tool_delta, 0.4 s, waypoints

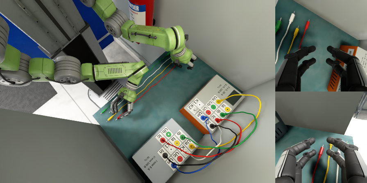R -139 690 99, -44 47 -76, -87 0 50, 28, tips 18 -22 147, 18 22 147, -18 21 147, -18 -21 147. L 219 634 351, 46 89 7, 81 -38 -44, 27, tips 19 22 146, 18 -21 147, -18 -21 147, -18 21 147. Base. Camera 746, -6 95 30, 100 6 0

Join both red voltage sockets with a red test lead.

R491495509498500501491t500505500i500494500m500494500r500506500 L500500500500500500501t500499500i500501500m500500500r500500500
